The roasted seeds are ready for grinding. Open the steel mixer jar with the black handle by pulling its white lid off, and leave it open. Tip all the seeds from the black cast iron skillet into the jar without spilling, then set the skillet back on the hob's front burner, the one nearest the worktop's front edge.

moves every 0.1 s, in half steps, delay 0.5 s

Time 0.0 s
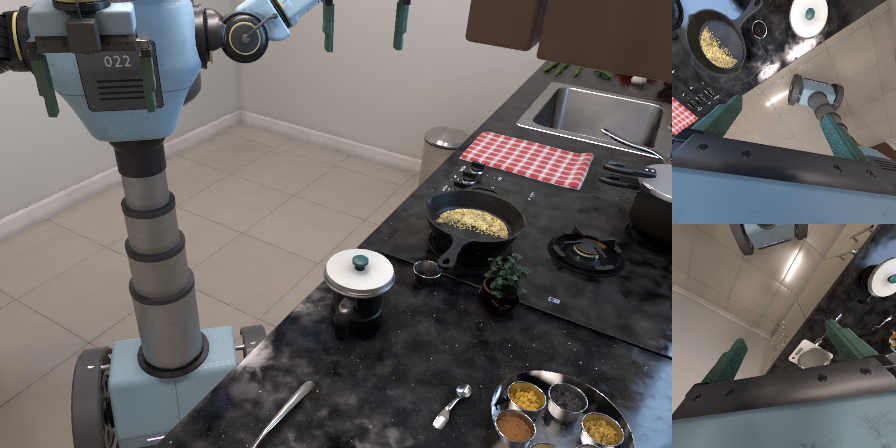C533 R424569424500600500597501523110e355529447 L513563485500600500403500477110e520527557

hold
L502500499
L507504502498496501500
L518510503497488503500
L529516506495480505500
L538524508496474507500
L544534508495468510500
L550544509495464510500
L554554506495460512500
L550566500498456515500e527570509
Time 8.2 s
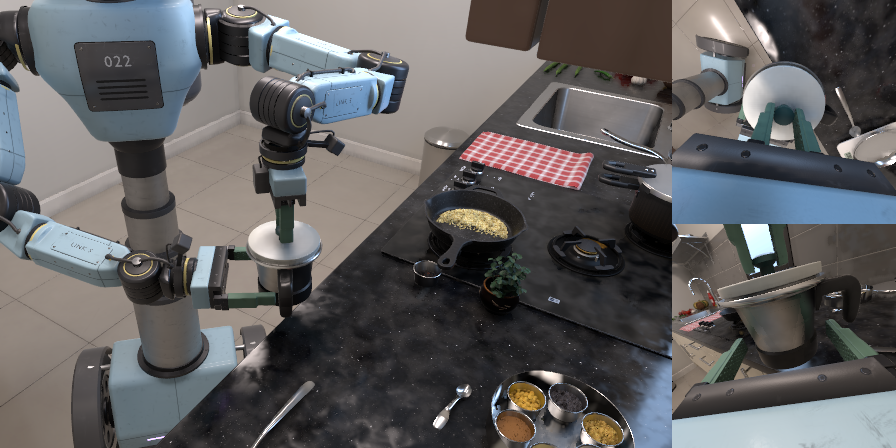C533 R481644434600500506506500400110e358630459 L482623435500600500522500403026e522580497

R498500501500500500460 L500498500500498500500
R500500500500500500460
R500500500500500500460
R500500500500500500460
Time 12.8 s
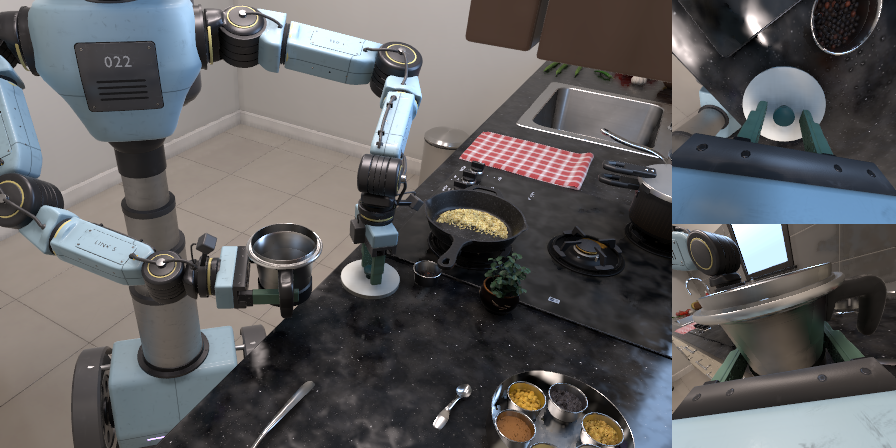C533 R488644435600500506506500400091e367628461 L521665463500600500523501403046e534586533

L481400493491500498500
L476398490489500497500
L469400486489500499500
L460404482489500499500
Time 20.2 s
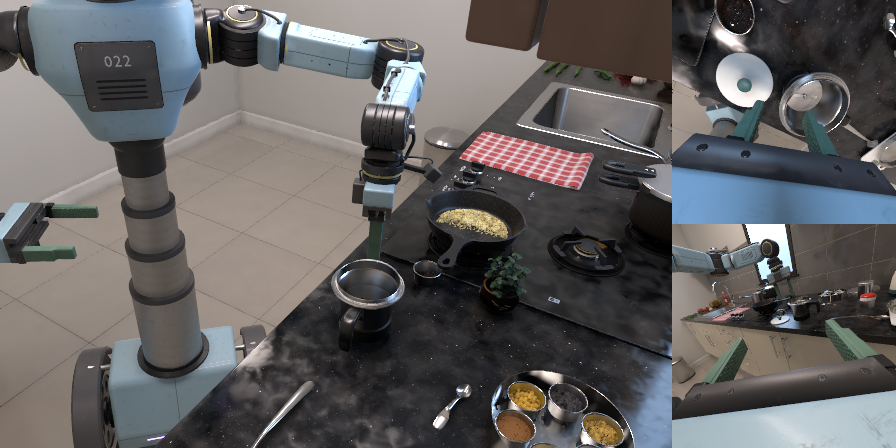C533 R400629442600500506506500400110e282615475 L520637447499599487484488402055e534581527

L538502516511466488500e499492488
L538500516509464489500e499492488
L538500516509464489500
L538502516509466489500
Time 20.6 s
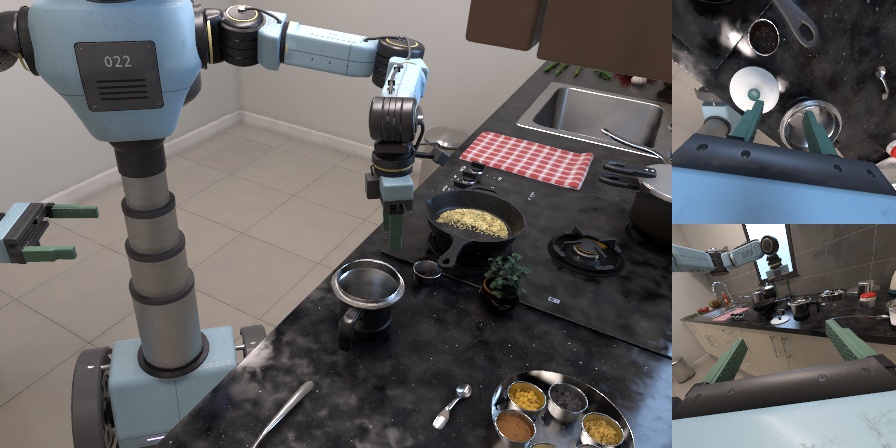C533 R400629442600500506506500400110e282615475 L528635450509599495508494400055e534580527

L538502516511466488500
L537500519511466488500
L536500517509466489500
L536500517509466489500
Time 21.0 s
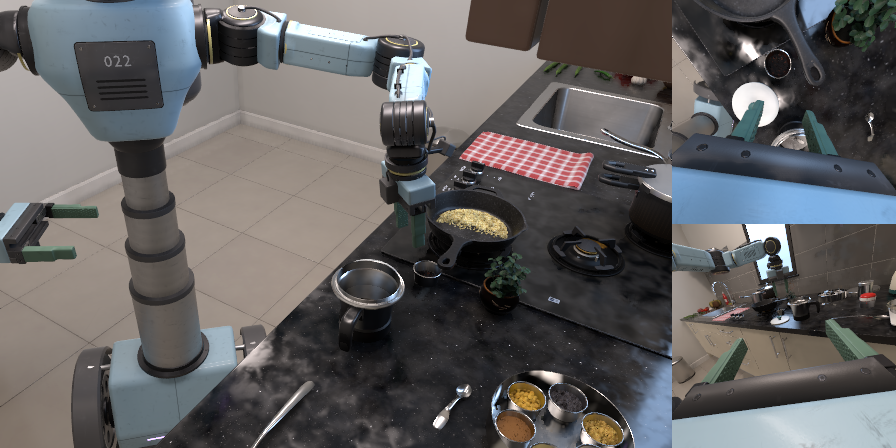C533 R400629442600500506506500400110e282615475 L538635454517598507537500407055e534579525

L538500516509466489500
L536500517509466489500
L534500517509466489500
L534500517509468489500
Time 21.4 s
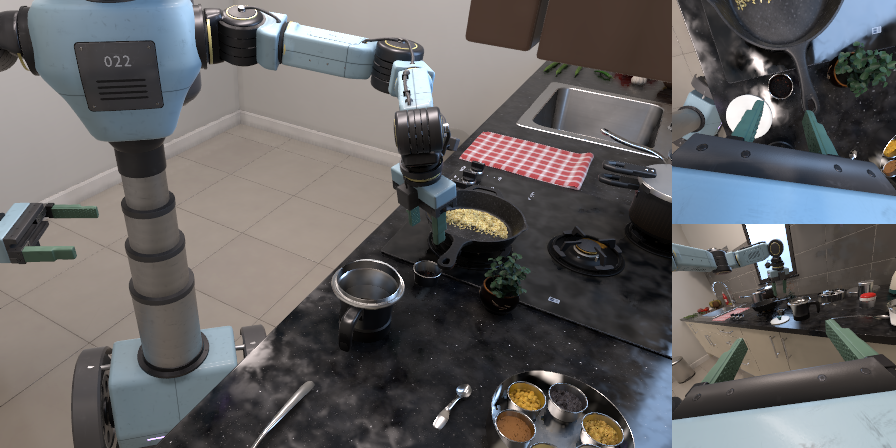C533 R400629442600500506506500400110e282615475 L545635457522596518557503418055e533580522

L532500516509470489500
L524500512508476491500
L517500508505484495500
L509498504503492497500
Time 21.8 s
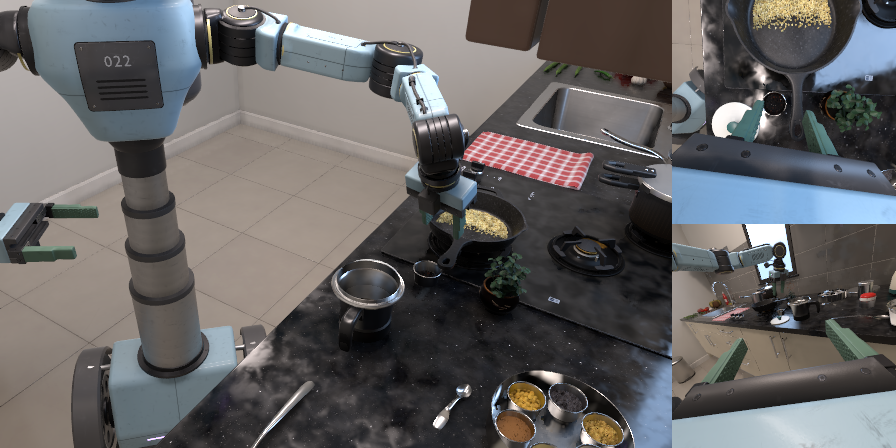C533 R400629442600500506506500400110e282615475 L553635460523592531576503435055e532581519

hold
hold
hold
L504516501500500500494
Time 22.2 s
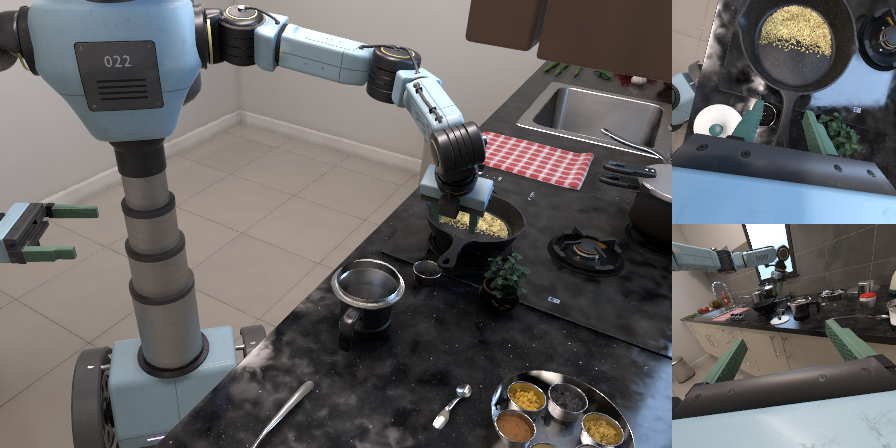C533 R400629442600500506506500400110e282615475 L559635463522589541588501452055e531581514

L507534504501500498500
L510550505503502497500
L514556506504502499500
L512552505504502499500
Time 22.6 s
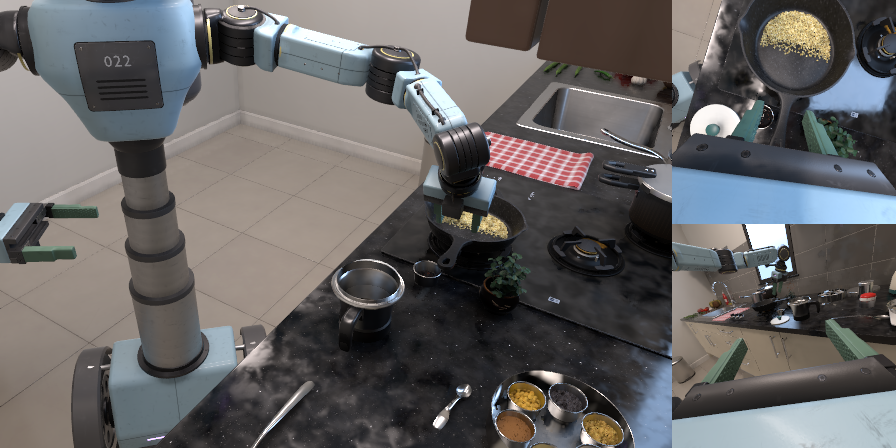C533 R400629442600500506506500400110e282615475 L560635463521588542589500454055e530582513

L507544502
L502536501e496508493
L502528501
L500516500
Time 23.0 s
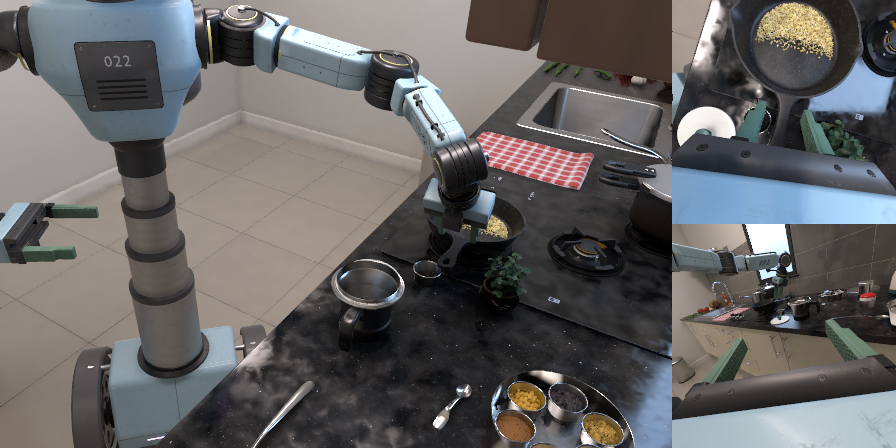C533 R400629442600500506506500400110e282615475 L562643464523587543589500453049e530584513

hold
hold
L500500500500500500460
L500500500500500500460
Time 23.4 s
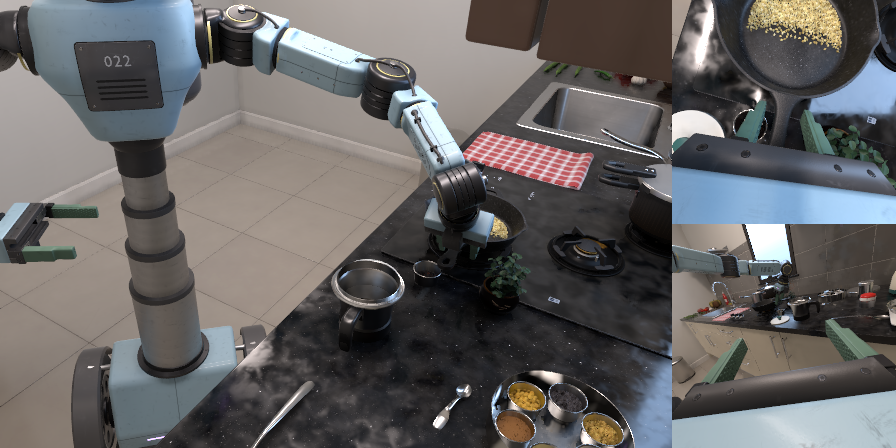C533 R400629442600500506506500400110e282615475 L563653465523587544588500453049e528588510

L500500500500500500460
L500500500500500500465
hold
hold
hold
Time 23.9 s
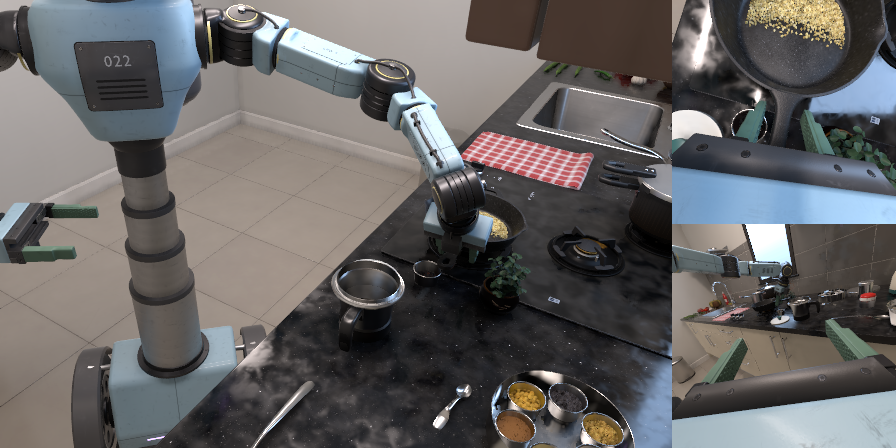C533 R400629442600500506506500400110e282615475 L563654465523587544588500453049e528588510

hold
L501498502
L499492504505502496500
L500484508510504493500
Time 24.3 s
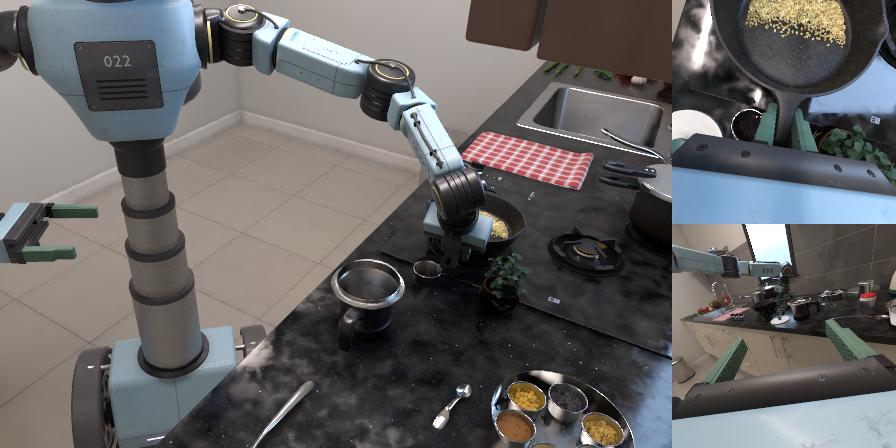C533 R400629442600500506506500400110e282615475 L563654465523587544588500453021e528588510

L499474513516506491500
L498466515518508489500
L496462516520510488500
L498460513520510488500
L497454511520510490500
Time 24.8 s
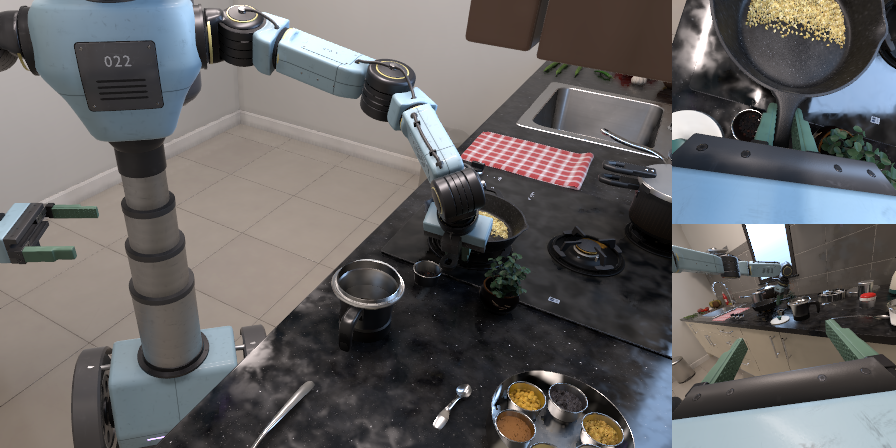C533 R400629442600500506506500400110e282615475 L563653465524586545588500452021e528588510

L495446510518512489500
L494442508516510489500e505478503
L495446510518506489500e500470494
L495466504e498476486
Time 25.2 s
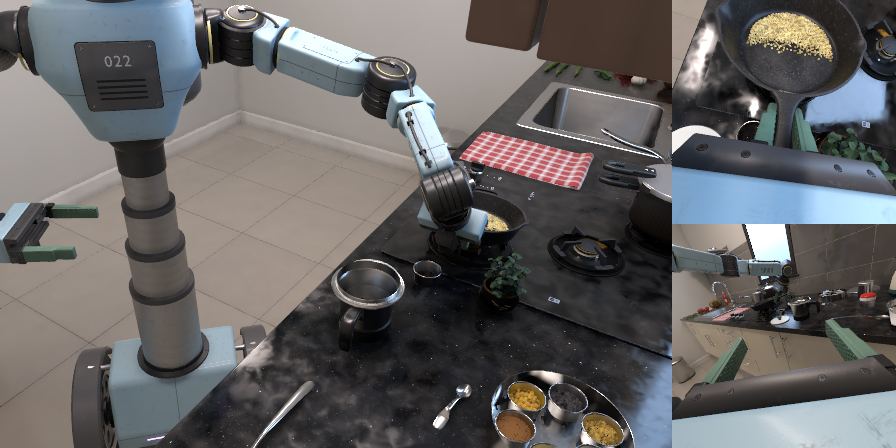C533 R400629442600500506506500400110e282615475 L563647469534577554585499447021e528586510

L498480501
hold
hold
L496492501512500492500
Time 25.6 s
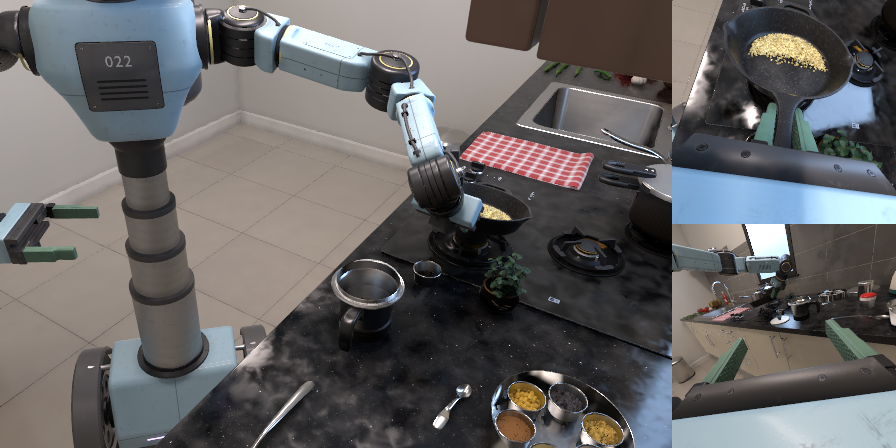C533 R401629442600500506506500400110e282615475 L562637471542570557580500441022e530582512

L496492501514500490500
hold
L495482504512504490500
L487466506514508490500e504470505
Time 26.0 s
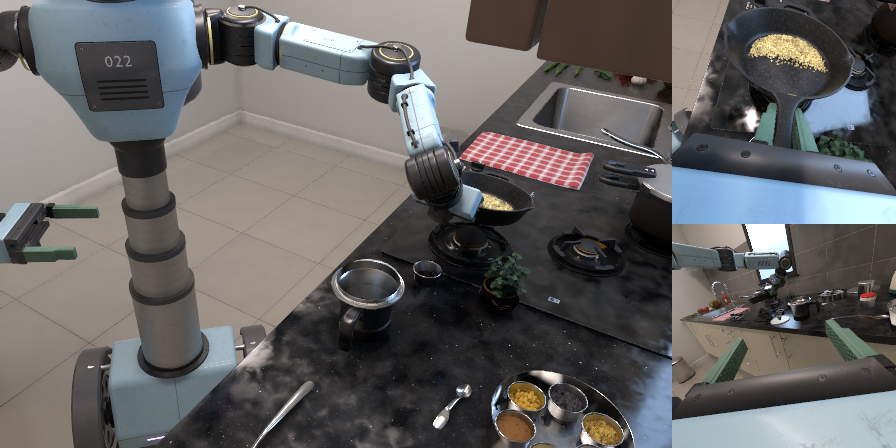C533 R401629442600500506506500400110e282615475 L562635471543570557580500440022e530580512

Re498494494 L474446505513516488500e507448510
L457428502513524488500e506428513
L442428485508528485500e501428502
L429452464501528483500e495458489
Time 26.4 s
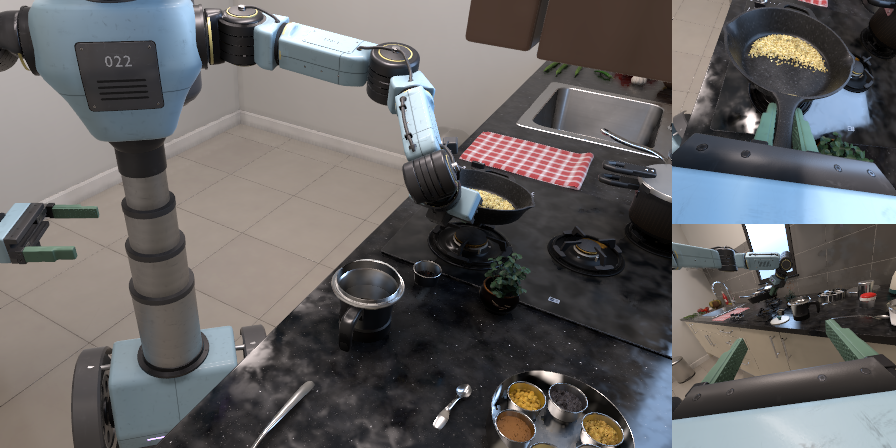C533 R401629442600500506506500400110e282615475 L562635471544568559580500440022e530580511

Re501502502 L425470440494530485500e489480476
L421478429487530485500e486488466
L421484427485530485500e482488457
L419488427485528485500e479490456
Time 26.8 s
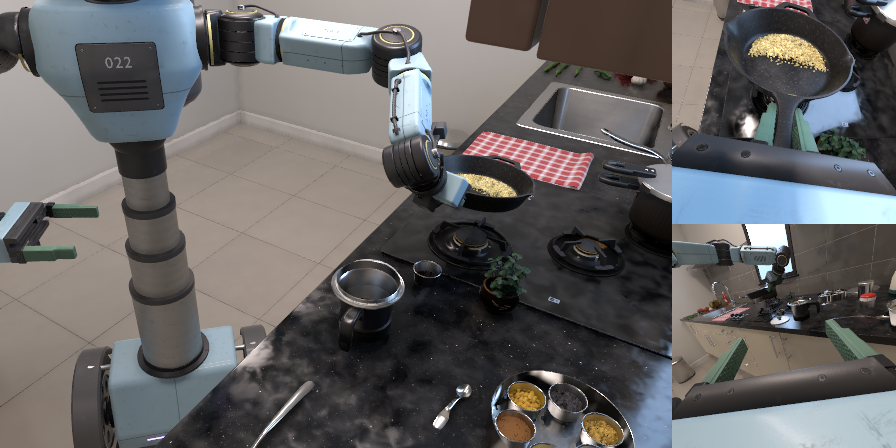C533 R401629442600500506506500400110e281614474 L555624472556563553570498428022e531567514

L418482426485528484500e473488448
L419482427484530482500e471486448
L420484429484530482500e469488449
L420484429483528484500e464490446
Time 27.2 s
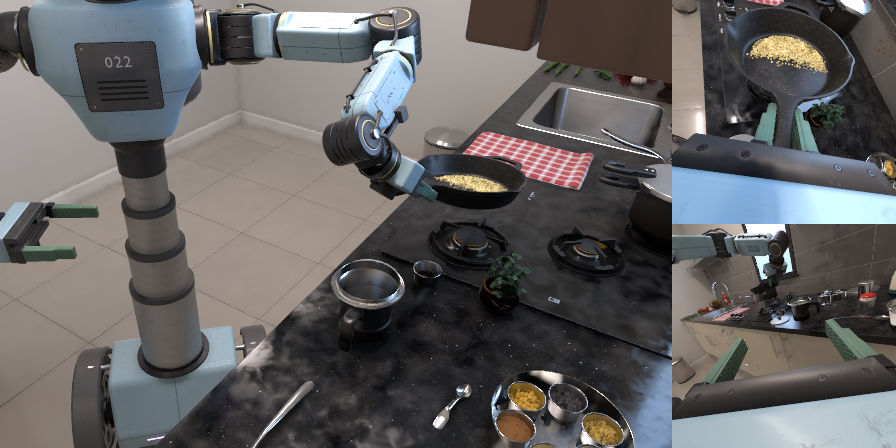C533 R401629442600500506506500400110e281614474 L542619461568564535554487417022e529564510

L417484428482528482500e462490446
L418482430481528483500e457494446
L418482430480528483500e456494448
L418480430481528483500e452494449
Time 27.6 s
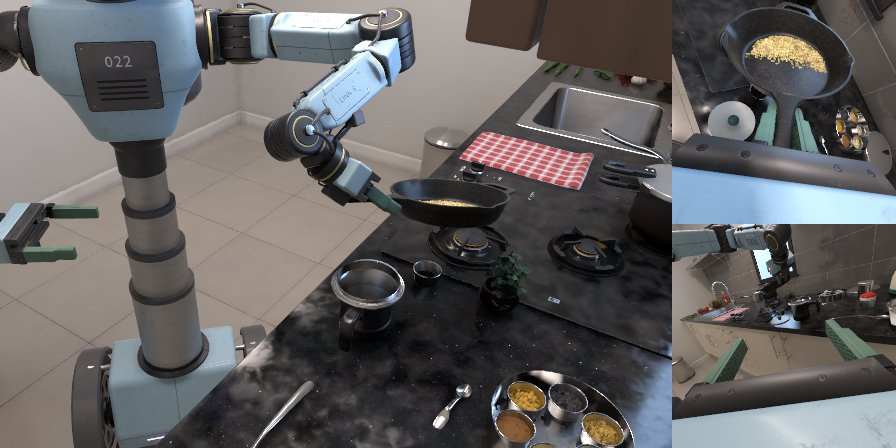C533 R401629442600500506506500400110e281615474 L524618446577564509534472410022e524562500

L421482433478528481500e451498452
L424482438476526482500e455496459
L436484452475522486500e462498467
L453486468474516489500e475508478
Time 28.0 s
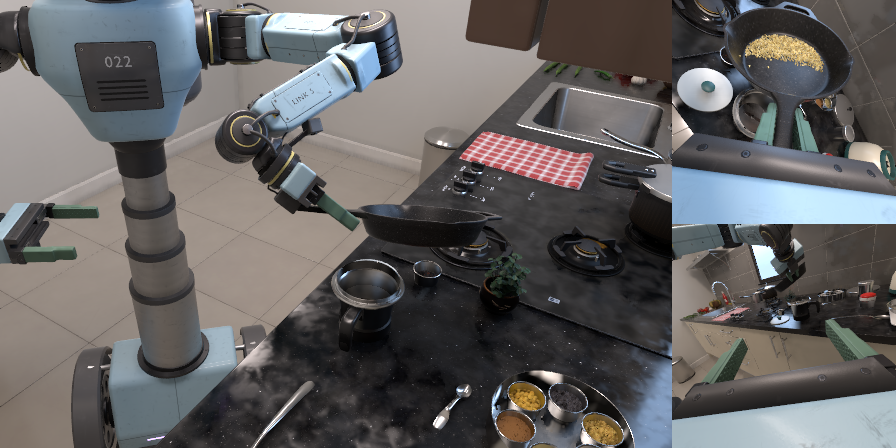C533 R401629442600500506506500400110e281614474 L507617431579559482512457411022e516562489

L470492484474510491500e493526490
L484494494474504491500e506544498
L493496504475502493500e514558506
Re500502500 L499496511476500494500e518562513
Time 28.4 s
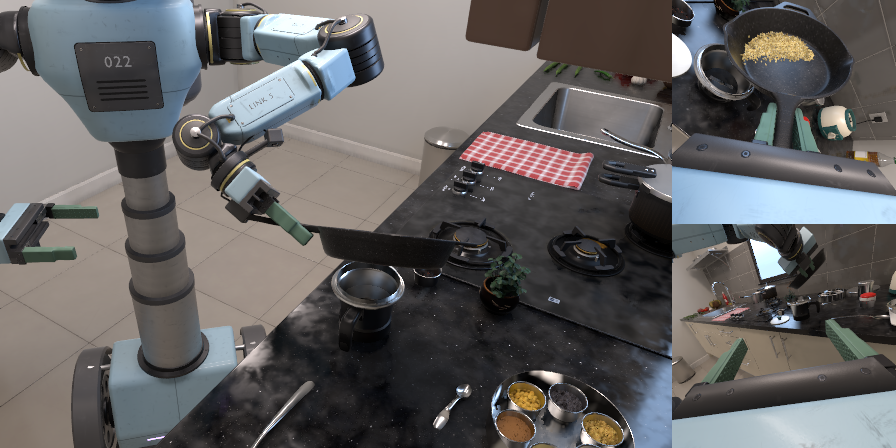C533 R400629442600500506506500400110e281615474 L488614415574549454490441420022e505562479

L503494512476500494500e517560516
L504496513476500495500e516558518
L504496513476500494500e511552518
L501496512477500494500e509546516
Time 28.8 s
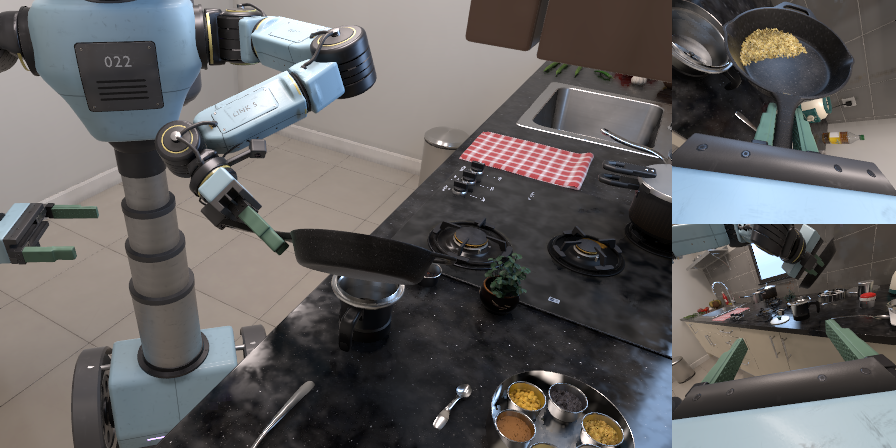C533 R400629442600500506506500400110e281615474 L482615412570541441485428432022e506571479

L502492508481498491500e505528509
L499492504487500489500e501510502
L498490501490500488500e499500498
Le499498498
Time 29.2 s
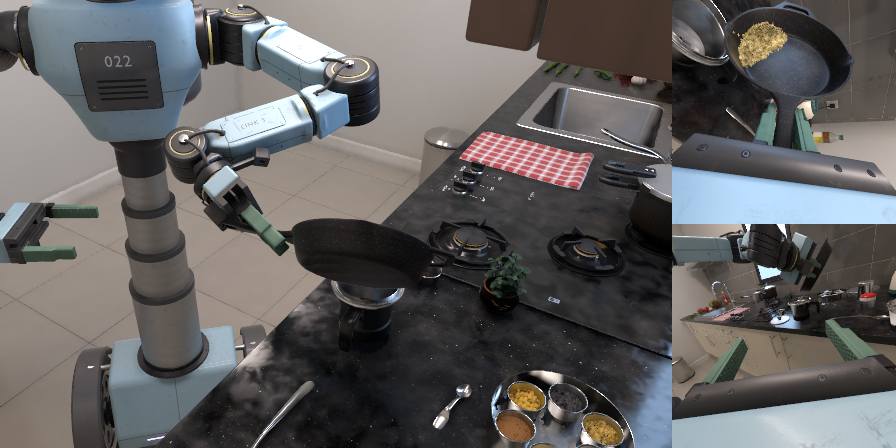C533 R400629442600500506506500400110e281615474 L482615414569535436488419443022e510581482

L500492500494500487500
hold
hold
L499490502495500489500
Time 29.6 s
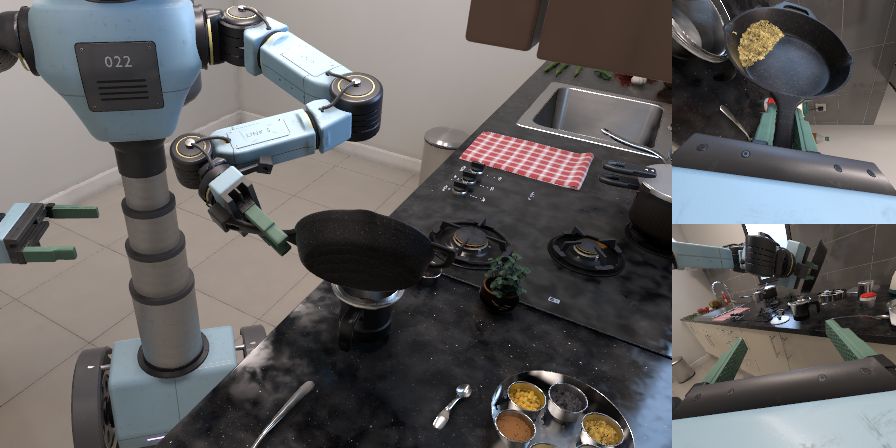C533 R401629442600500506506500400110e281615474 L483616416569529433490413452022e511588485

hold
hold
hold
L499490504489500491500
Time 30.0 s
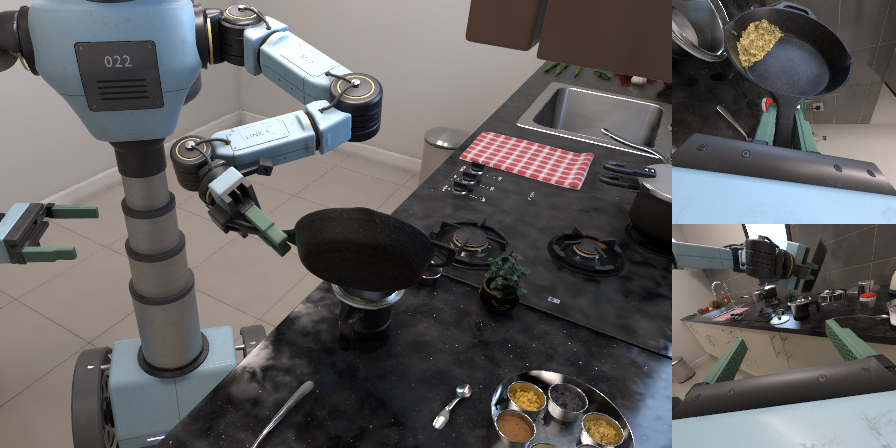C533 R400629442600500506506500400110e281615474 L483616416569527433489412454022e511588485

L501490510483500492500e508522512
L502488516477500494500e510540522
L505488519476500494500e510548528
L505486517477500494500e510540526
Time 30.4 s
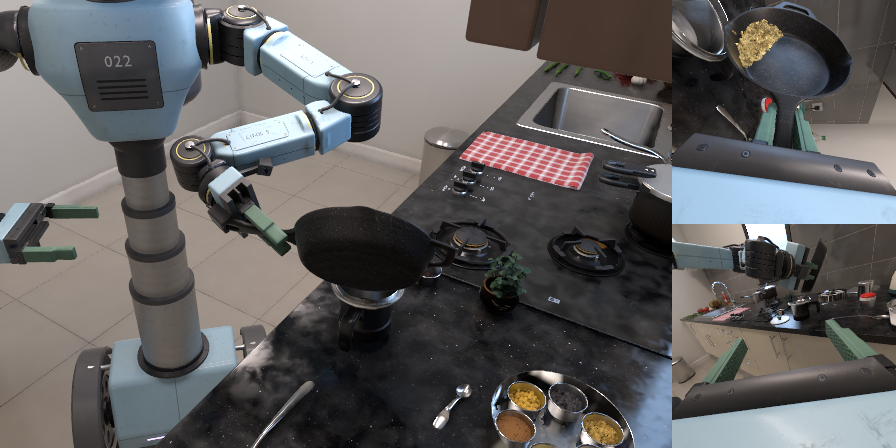C533 R400629442600500506506500400110e282615474 L482616416569526432488412454022e511588485

L502486514481500493500e508528521
L501484510483500492500e504522515
L501486510483500492500e502522514
L501486510483500492500e504518513
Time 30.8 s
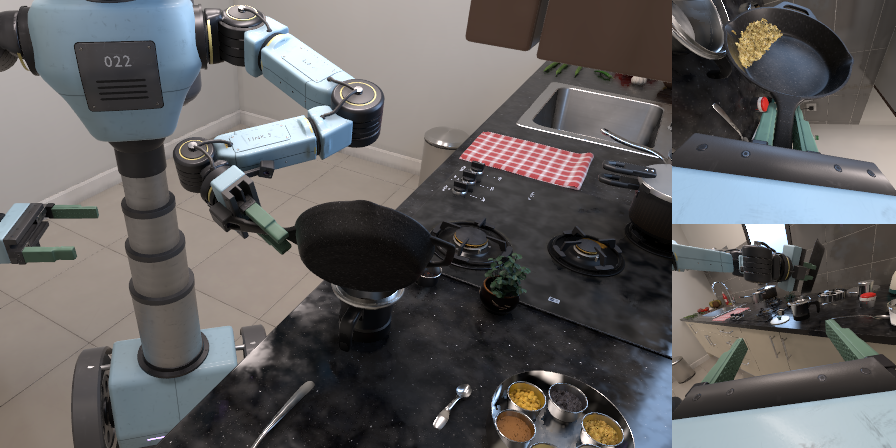C533 R400629442600500506506500400110e281615474 L483615417568522430490408462022e512593488

L501486510485500492500e502518514
L501486510485500492500e504518515
L503488510485500492500e502520516
L503488510485500492500e502518516
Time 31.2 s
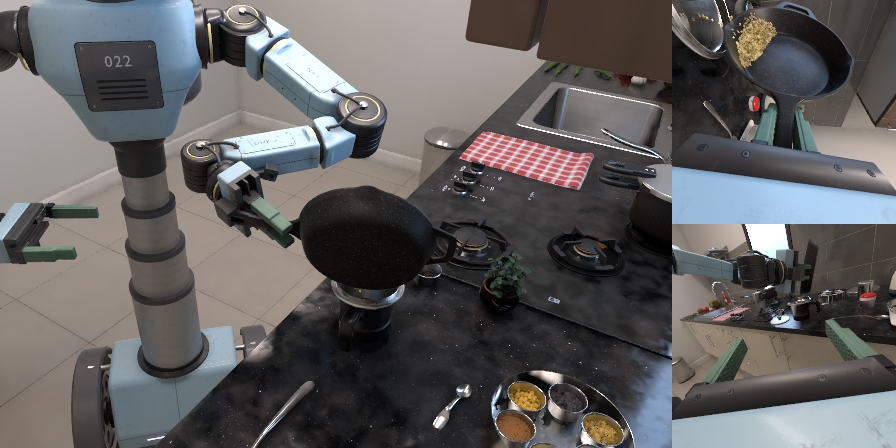C533 R400629442600500506506500400110e281615474 L484614420568515428493404473022e514600493

L501486510485500492500e502516514
L501488510487500491500e502516514
L500488508488500493500e500518515
L500488508488500493500e500516515
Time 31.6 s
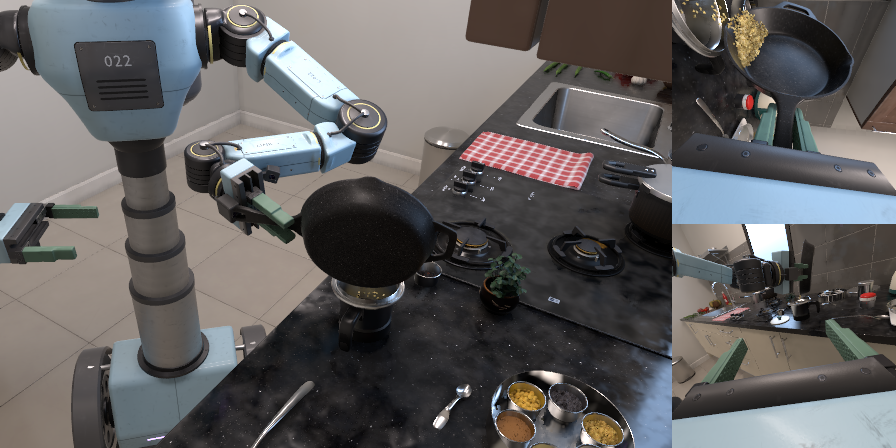C533 R400629442600500506506500400110e282615474 L484613423568510427496402482022e514606497

L500488508487500491500e500516515
L500488508487500489500e501518516
L501488510487500491500e499518517
L503488510488500493500e499518517
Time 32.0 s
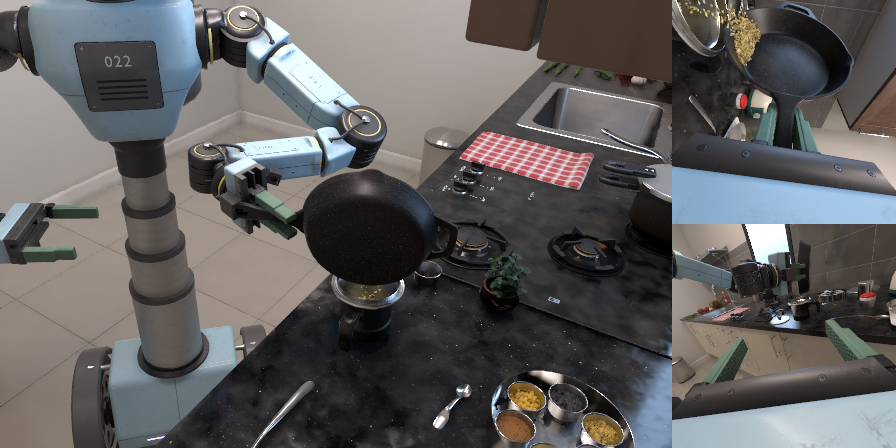C533 R400629442600500506506500400110e281615474 L485612425568506427497401489022e514609500

L502490508487500491500e498516515
L499490504
hold
hold
